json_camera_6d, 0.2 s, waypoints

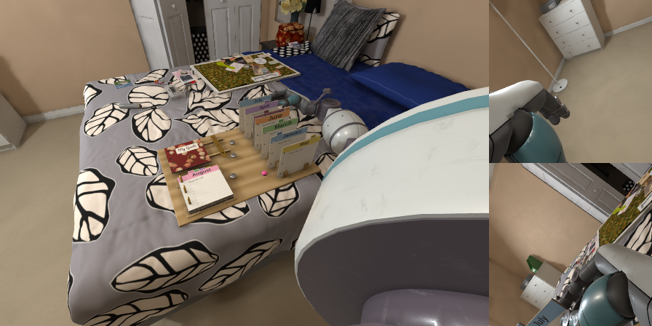R 114 -264 947, -94 25 -24, -34 -68 65, 0, tips 21 49 153, 33 67 154, 9 67 154. L -712 202 115, 0 71 71, 87 35 -35, 119, tips 22 14 152, 30 -130 154, 6 -130 154. Base. Head -60 45. Camera 1298, 0 -71 -71
{"right": {"position": [0.114, -0.264, 0.947], "rotation": [0.003, -0.693, -0.721, -0.344, -0.678, 0.650], "gripper": 0.000, "thumb": [0.021, 0.049, 0.153], "index": [0.033, 0.067, 0.154], "middle": [0.009, 0.067, 0.154]}, "left": {"position": [-0.712, 0.202, 0.115], "rotation": [0.499, -0.612, 0.613, 0.867, 0.352, -0.353], "gripper": 0.119, "thumb": [0.022, 0.014, 0.152], "index": [0.030, -0.130, 0.154], "middle": [0.006, -0.130, 0.154]}, "base": [0.000, 0.000, 0.000], "head": [-1.048, 0.784]}

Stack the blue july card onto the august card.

{"right": {"position": [0.115, -0.276, 0.935], "rotation": [0.003, -0.693, -0.721, -0.344, -0.678, 0.650], "gripper": 0.000, "thumb": [0.023, 0.067, 0.146], "index": [0.031, 0.059, 0.151], "middle": [0.008, 0.058, 0.150]}, "left": {"position": [-0.712, 0.202, 0.115], "rotation": [0.499, -0.612, 0.614, 0.867, 0.353, -0.353], "gripper": 0.119, "thumb": [0.022, 0.014, 0.152], "index": [0.030, -0.130, 0.154], "middle": [0.006, -0.130, 0.154]}, "base": [0.000, 0.000, 0.000], "head": [-1.046, 0.785]}
